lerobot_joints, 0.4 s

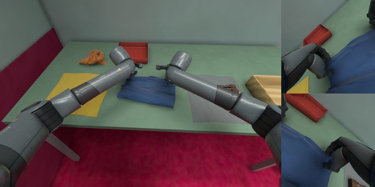R joints 50 45 -56 91 33 -69 65, 686 -160 27, 0 1 -100, 99 -13 0, 32, tips 17 23 123, 26 71 124, 6 71 124, -15 71 121. L joints 54 28 -52 77 32 -66 47, 711 58 28, -1 -1 -100, -99 12 1, 32, tips 17 -23 123, 26 -71 125, 6 -71 124, -15 -71 121. Torso joints 585. Base. Head 0 49. Camera 128 0 537, 66 0 -75, 0 -100 0
{"right_j1.pos": 49.5, "right_j2.pos": 44.6, "right_j3.pos": -55.9, "right_j4.pos": 91.1, "right_j5.pos": 32.8, "right_j6.pos": -69.1, "right_j7.pos": 64.6, "right_grip.pos": 33, "right_thumb_x.pos": 17.1, "right_thumb_y.pos": 22.9, "right_thumb_z.pos": 123.3, "right_index_x.pos": 25.7, "right_index_y.pos": 71.2, "right_index_z.pos": 124.3, "right_middle_x.pos": 5.6, "right_middle_y.pos": 70.7, "right_middle_z.pos": 124.3, "right_ring_x.pos": -14.8, "right_ring_y.pos": 71.4, "right_ring_z.pos": 121.0, "left_j1.pos": 53.5, "left_j2.pos": 27.7, "left_j3.pos": -51.7, "left_j4.pos": 77.1, "left_j5.pos": 32.5, "left_j6.pos": -66.2, "left_j7.pos": 47.4, "left_grip.pos": 33, "left_thumb_x.pos": 16.9, "left_thumb_y.pos": -22.7, "left_thumb_z.pos": 123.4, "left_index_x.pos": 25.7, "left_index_y.pos": -70.9, "left_index_z.pos": 124.8, "left_middle_x.pos": 5.6, "left_middle_y.pos": -71.0, "left_middle_z.pos": 124.5, "left_ring_x.pos": -14.7, "left_ring_y.pos": -71.0, "left_ring_z.pos": 121.0, "t1.pos": 584.7, "forward.pos": 0.0, "left.pos": 0.0, "turn_left.pos": 0.0, "pan.pos": 0.1, "tilt.pos": 48.7}

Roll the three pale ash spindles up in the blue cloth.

{"right_j1.pos": 49.3, "right_j2.pos": 44.5, "right_j3.pos": -56.1, "right_j4.pos": 90.8, "right_j5.pos": 32.5, "right_j6.pos": -68.7, "right_j7.pos": 64.6, "right_grip.pos": 33, "right_thumb_x.pos": 17.2, "right_thumb_y.pos": 22.8, "right_thumb_z.pos": 123.2, "right_index_x.pos": 25.5, "right_index_y.pos": 71.3, "right_index_z.pos": 124.3, "right_middle_x.pos": 5.6, "right_middle_y.pos": 70.7, "right_middle_z.pos": 124.3, "right_ring_x.pos": -14.5, "right_ring_y.pos": 71.4, "right_ring_z.pos": 120.9, "left_j1.pos": 53.4, "left_j2.pos": 27.4, "left_j3.pos": -51.9, "left_j4.pos": 76.4, "left_j5.pos": 32.2, "left_j6.pos": -65.6, "left_j7.pos": 47.4, "left_grip.pos": 33, "left_thumb_x.pos": 17.0, "left_thumb_y.pos": -22.5, "left_thumb_z.pos": 123.4, "left_index_x.pos": 25.4, "left_index_y.pos": -71.0, "left_index_z.pos": 124.8, "left_middle_x.pos": 5.6, "left_middle_y.pos": -71.1, "left_middle_z.pos": 124.4, "left_ring_x.pos": -14.5, "left_ring_y.pos": -71.1, "left_ring_z.pos": 121.0, "t1.pos": 584.7, "forward.pos": 0.0, "left.pos": 0.0, "turn_left.pos": 0.0, "pan.pos": 0.2, "tilt.pos": 48.6}
